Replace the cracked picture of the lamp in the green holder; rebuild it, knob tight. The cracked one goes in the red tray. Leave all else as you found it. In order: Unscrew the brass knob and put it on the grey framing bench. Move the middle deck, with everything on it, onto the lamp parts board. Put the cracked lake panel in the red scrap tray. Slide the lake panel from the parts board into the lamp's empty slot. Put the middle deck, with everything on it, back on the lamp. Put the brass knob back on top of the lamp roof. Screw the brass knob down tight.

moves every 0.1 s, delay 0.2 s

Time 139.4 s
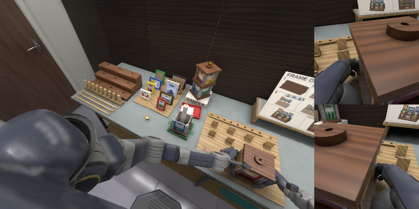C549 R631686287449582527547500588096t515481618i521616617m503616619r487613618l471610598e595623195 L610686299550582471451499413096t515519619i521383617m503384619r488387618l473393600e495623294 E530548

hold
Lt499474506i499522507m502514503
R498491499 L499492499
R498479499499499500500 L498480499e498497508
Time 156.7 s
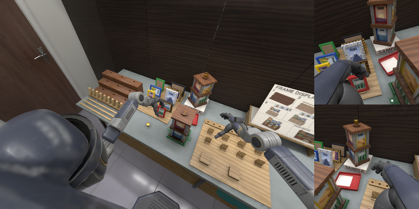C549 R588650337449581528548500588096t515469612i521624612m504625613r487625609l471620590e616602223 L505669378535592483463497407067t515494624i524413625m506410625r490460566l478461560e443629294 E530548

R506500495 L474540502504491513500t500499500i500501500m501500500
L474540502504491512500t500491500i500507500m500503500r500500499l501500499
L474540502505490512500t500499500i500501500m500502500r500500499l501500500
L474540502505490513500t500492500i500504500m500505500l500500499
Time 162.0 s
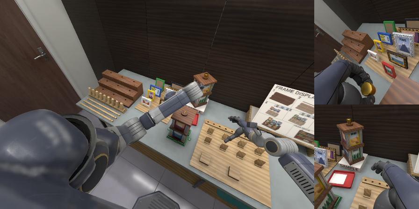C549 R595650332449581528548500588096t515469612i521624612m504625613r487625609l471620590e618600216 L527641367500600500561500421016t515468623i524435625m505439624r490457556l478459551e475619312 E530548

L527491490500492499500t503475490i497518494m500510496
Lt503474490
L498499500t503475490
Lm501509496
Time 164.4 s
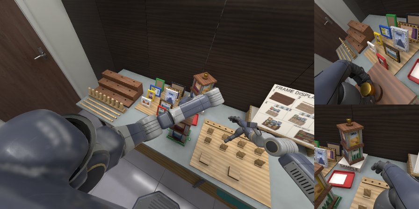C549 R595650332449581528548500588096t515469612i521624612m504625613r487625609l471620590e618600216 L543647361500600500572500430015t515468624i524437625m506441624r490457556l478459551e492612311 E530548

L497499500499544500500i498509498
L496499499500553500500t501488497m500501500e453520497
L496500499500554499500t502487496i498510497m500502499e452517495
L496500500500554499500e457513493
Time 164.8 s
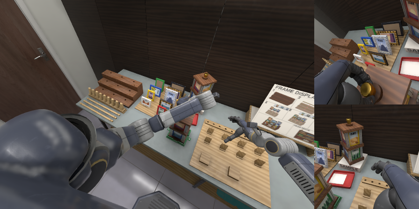C549 R595650332449581528548500588096t515469612i521624612m504625613r487625609l471620590e618600216 L542647362500600500534500406015t515469624i524437625m507440624r490457556l478459551e483617310 E530548

L497500500500555500500t501489497i498509497m500501500e462508495
L497500500499555500500
L497500501499554500500
L497500501499553499500
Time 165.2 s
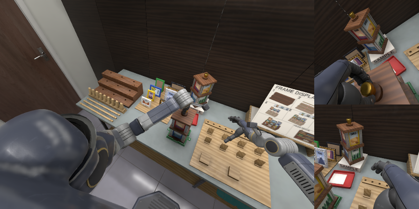C549 R595650332449581528548500588096t515469612i521624612m504625613r487625609l471620590e618600216 L542647362500600500453500412015t516468624i523436625m506440625r490457556l478459551e464623307 E530548

L497500501499552499500
L498500501499552500500t499490497m500502499
L498500501499552500500
L498501501499553500500
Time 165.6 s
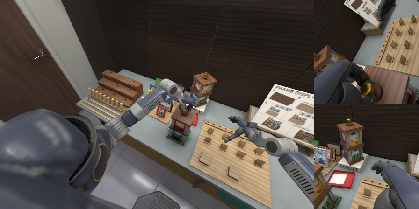C549 R595650332449581528548500588096t515469612i521624612m504625613r487625609l471620590e618600216 L542647363500600500404500472015t516467624i523435625m506439625r490457556l478459551e456619312 E530548

L498500501499554500500i499512497
L498500501499549500500
L498500500500542500500t500489496i498512496m500503499
L498500500500537501500t500491497i498510497
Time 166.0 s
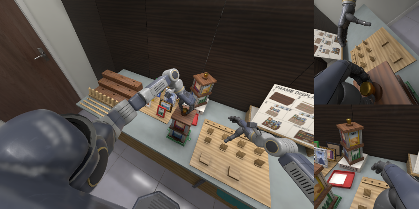C549 R595650332449581528548500588096t515469612i521624612m504625613r487625609l471620590e618600217 L543647363501600500413500550015t515467624i524436625m506439625r490457556l478459551e465606325 E530548

L498499499500523501500t500497499i499504499m500501500
L497499499500508501500t500501500i500499500m500499500
Lt500502500i500498500m500498500
Lt500503500i500497500m500496500
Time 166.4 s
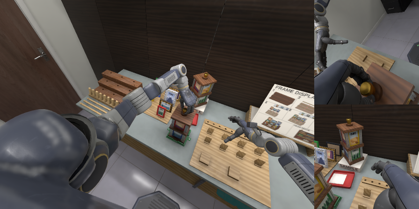C549 R595650332449581528548500588096t515469612i521624612m504625613r487625609l471620590e618600217 L543648363501600500443500582015t515468624i524436625m506439625r490457556l478459551e480593330 E530548

L497499499t500504500i500497500m500496500
Lt500509501i500493500m500490501r500502503l500501501
Li499493500m500490501r500502506l501502505
Li499496499m500491500r500501504l500501504
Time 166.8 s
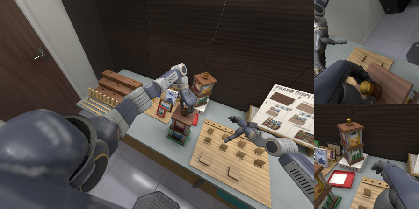C549 R595650332449581528548500588096t515469612i521624612m504625613r487625609l471620590e618600216 L543648363500600500443500582023t515471624i524431626m506435625r490457556l478459551e481592330 E530548

Lt500503500i500501500m500498500r499499505l500500505
L499499498500498500500i500502500m500501500r500500505l500501504
L499499498500486500500r500501505l501501504
L498499498500471500500e465525496
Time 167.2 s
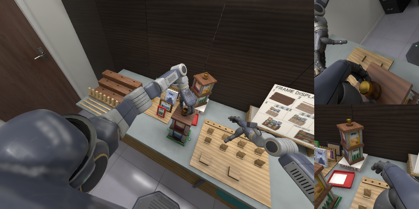C549 R595650332449581528548500588096t515469612i521624612m504625613r487625609l471620590e618600216 L543647363500600500443500582037t515478625i524427625m506426625r490459562l478460556e482592330 E530548

L497498498500463500500
L498498498500455500500l500500501
L499497498500449499500
L500497497500447499500e471529477
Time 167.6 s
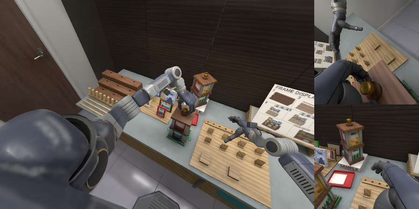C549 R595650332449581528548500588096t515469612i521624612m504625613r487625609l471620590e618600216 L542647363499600500413499549036t515478624i524427625m506427625r490460566l479461559e469601327 E530548

L501497497500448500500
L501497498500448500500
L500497498500448499500
L500498498500447500500
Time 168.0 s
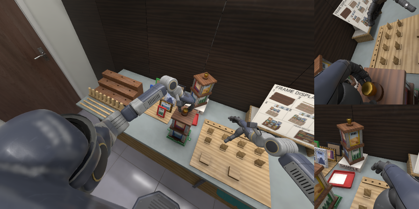C549 R596650332449581528548500588096t515469612i521624612m504625613r487625609l471620590e618600216 L543646363499600500404499471036t515479624i524427625m506427625r490460566l478461560e456615317 E530548

L500498498500446501500
L500498499500446501500
L500498499500445500500e536494505
L499498499500445501500
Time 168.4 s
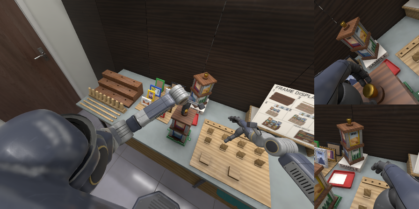C549 R596650332449581528548500588096t515469612i521624612m504625613r487625609l471620590e618600217 L543645363500600499455500411036t515479624i524427625m506427625r490460566l478461560e461622310 E530548

L499497499500445501500t500498500i500502500m500503500
L499498498500445501500t500495500i500505500m500505500
L499499498499446502500m500505500
L499499497499464502500t501500500i500505500m500505500
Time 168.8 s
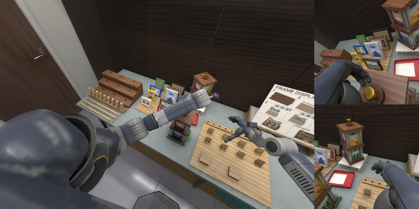C549 R596650332449581528548500588096t515469612i521624612m504625613r487625609l471620590e618600217 L543645363502600500536500407035t515478624i524428625m506428625r490460566l478461560e478618312 E530548

Lt501496499i500501499m500501499
L498500499500516500500t502486497i499505499m500505498r500500499l500500498e486505503
L498500500500541500500t503472491i499512496m500511495r500500497l501500497
L496500499499552501500t504463485i498517495m499517493
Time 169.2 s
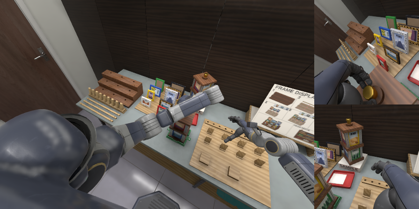C549 R595650332449581528548500588096t515469612i521624612m504625613r487625609l471620590e617600217 L543644363500600500568500427027t515476624i524433625m506433625r490460566l478461560e491611312 E530548

L496500499500554501500r500500497l501499497e454517497
L497500500500555500500t501467486r500500497e455513496
L497500500499555500500t499471489i498514496m501513495l501499498
L497500500500555500500t497476491i499511496m501511496r500500497l500500498
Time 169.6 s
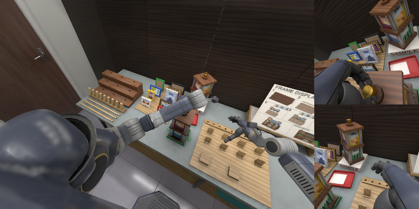C549 R595650332449581528548500588096t515469612i521624612m504625613r487625609l471620590e618600217 L543645362500600500498500400020t519471624i523436625m505436624r490460562l479461556e474619312 E530548

L497500501500555500500t496481494i499509497m501508497l500500498e471496505
L497500501500554500500t495486496i499506498m500506498r500499497l500500498
L497500501500553499500t495490497i499504499m500505498l500499498
L497500501500553499500t495492498m500504499r500499498
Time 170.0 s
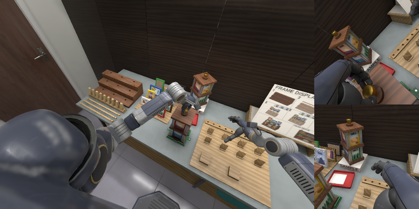C549 R596650332449581528548500588096t515469612i521624612m504625613r487625609l471620590e618600217 L543645362499600500425499434021t518471624i524435625m506435625r490460559l479460553e459621311 E530548

L497500501500553500500m500505498
L497500501499553500500t497488497i499506499m500507498r499499499l500499499
L498500502499554500500t498486496i499507498m500509497
L498500502500552499500t499485495
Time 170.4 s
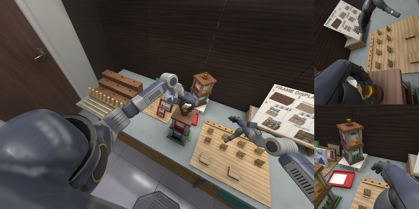C549 R596650332449581528548500588096t515469612i521624612m504625613r487625609l471620590e618600217 L543645362499600501400499508022t515472624i524435625m506434625r490459557l479459552e457612320 E530548

L498500501500547499500r500499499
L499500501500541500500t499486496
L499499500499525500500t499485496i498508498m500510497r500499499
Lt499484495i498509498m500511496
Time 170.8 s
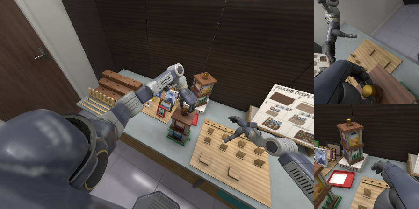C549 R596650332449581528548500588096t515469612i521624612m504625613r487625609l471620590e618600217 L543645363500600501432500573022t515471624i524435625m506433625r490458556l478458551e472598329 E530548

hold
Li499508498
Lt499488497i499506499m499508498
Lt500496499i500502499m500503499
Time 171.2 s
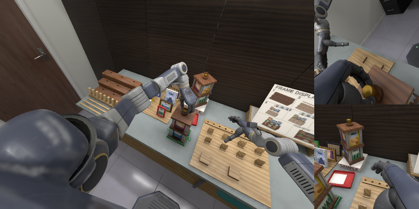C549 R595650332449581528548500588096t515469612i521624612m504625613r487625609l471620590e618600217 L543645362500600500443500582022t515471624i524435625m507434625r490457556l478458551e480592330 E530548

Lt500501500i500499500m500499500
Lt500502500i500498500m501498500
Lt500503500i500497500m500497500
Lt500504500i499496500m500496500
Lt500505500i499495500m500496500r500500503l501502502
Li500496500m500497500r500501504l501502506
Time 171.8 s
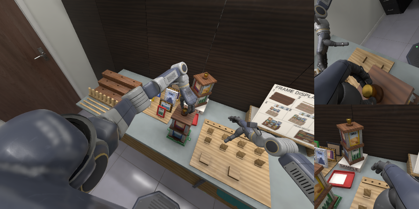C549 R596650332449581528548500588096t515469612i521624612m504625613r487625609l471620590e618600216 L543645363500600500443500582027t516473624i524432625m507431625r490457556l478458551e480592330 E530548

Li500498500m500499500r500502507l500501504
Lr500501504l500501503
L499499498500498500500t500501500r500499503l500500502
L498500499501483500500r500500502e479513499
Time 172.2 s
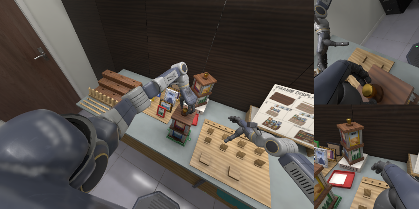C549 R595650332449581528548500588096t515469612i521624612m504625613r487625609l471620590e618600216 L543645363500600500443500582035t515478624i524428625m507427625r490459560l479460555e480592330 E530548

L498500499501466500500r500500502l500500502
L497500498500457500500l500500502
L498499498500451499500r500500502
L499499498500447499500e466532478
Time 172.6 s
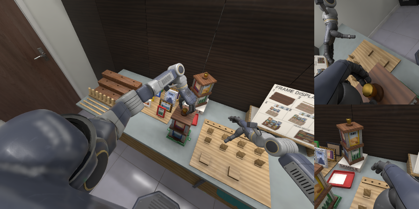C549 R595650332449581528548500588096t515469612i521624612m504625613r487625609l471620590e618600216 L542645363499600501424499564036t515478624i523428625m507427625r490459564l478460557e470598329 E530548

L500499498500447499500r500501501l501500501
L501499498500448499500
L501499498500448500500
L500499499500448500500
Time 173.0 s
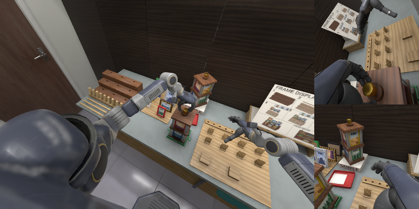C549 R596650332449581528548500588096t515469612i521624612m504625613r487625609l471620590e619600216 L543645363500600501400500492036t515478624i523428625m507427625r490459566l478461559e456612319 E530548

L500499499500447500500
L500500499500446500500e526504496
L500500499500445501500
L499500499500445501500
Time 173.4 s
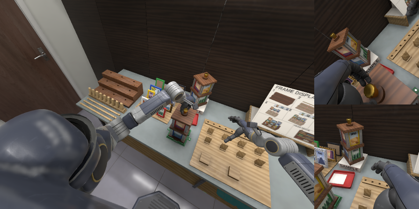C549 R596650332449581528548500588096t515469612i521624612m504625613r487625609l471620590e618600217 L543645363500600500436500423036t515478624i523428625m507427625r490460566l479461560e458620312 E530548

L499500499500445501500
L499500499500445501500t500496500i500504500m500505500e549481508
L499500498499445501500
L499499498499452501500i500504500m500505500
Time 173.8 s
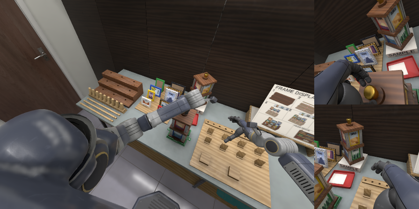C549 R596650332449581528548500588096t515469612i521624612m504625613r487625609l471620590e618600217 L543645363501600500514500401036t515478624i523428625m507427625r490460566l479461560e474619312 E530548

L499499497500472501500t500501500i500504500m500504500
L498499498500498501500t501496499i500502499m500502499
L497499499499527501500t502483496i499508498m499507497r500500498l500500498
L497500499499547500500t503470490i499513496m499513495r500500497e459518501
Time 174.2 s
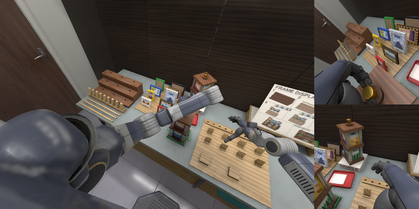C549 R595650332449581528548500588096t515469612i521624612m504625613r487625609l471620590e618600217 L543645363501600501571500430029t515476624i523432625m507433625r490460566l479461560e490611313 E530548

L497500499500553500500t503464486i498516495m499516494l501500497
L497500500500555500500t502466486r500500497
L497500500500555500500i498515495r500500497l501500498e456511496
L497500500500555500500t500470488i498514495l500500498
